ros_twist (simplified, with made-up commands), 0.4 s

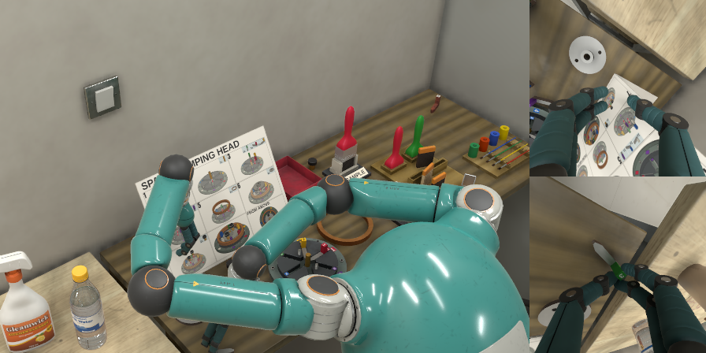R 291 357 839, 6 38 -92, -52 80 30, 0, tips 0 -8 144, 12 12 147, -12 1 144. L 505 319 959, 12 2 -99, 85 51 11, 26, tips 0 22 145, 12 -21 147, -12 -22 146. Base. Camera -616 921 2172, 62 -48 -63, -60 -80 2

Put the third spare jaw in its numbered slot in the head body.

right_twist: {linear: {x: 0.015, y: -0.032, z: 0.072}, angular: {x: -0.01, y: 0.00, z: -0.07}}
right_gripper: {position: 0.000}
right_thumb: {thumb_x: 0.000, thumb_y: 0.000, thumb_z: 0.000}
right_index: {index_x: 0.000, index_y: 0.000, index_z: 0.000}
right_middle: {middle_x: 0.000, middle_y: 0.000, middle_z: 0.000}
left_twist: {linear: {x: 0.000, y: 0.000, z: 0.000}, angular: {x: 0.00, y: 0.00, z: 0.00}}
left_gripper: {position: 0.026}
left_thumb: {thumb_x: 0.000, thumb_y: 0.000, thumb_z: 0.000}
left_index: {index_x: 0.000, index_y: 0.000, index_z: 0.000}
left_middle: {middle_x: 0.000, middle_y: 0.000, middle_z: 0.000}
cmd_vel: {linear: {x: 0.000, y: 0.000}, angular: {z: 0.000}}
